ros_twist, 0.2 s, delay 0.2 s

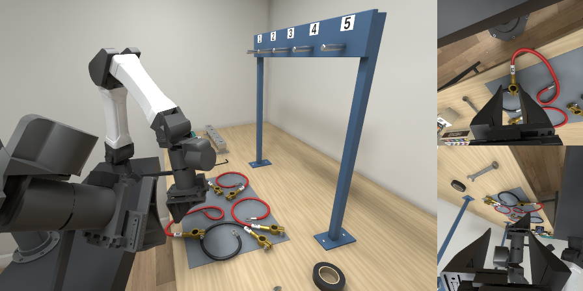R 242 -117 201, 48 61 -63, -85 49 -17, 75. L 270 71 78, 8 -15 -99, 19 97 -13, 31. Camera 361 -406 482, 7 92 -40, 99 -10 -6

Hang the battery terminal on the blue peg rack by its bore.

right_twist: {linear: {x: 0.000, y: 0.000, z: 0.000}, angular: {x: 0.00, y: 0.00, z: 0.00}}
right_gripper: {position: 0.075}
left_twist: {linear: {x: 0.009, y: -0.008, z: -0.032}, angular: {x: 0.00, y: 0.00, z: -0.02}}
left_gripper: {position: 0.028}
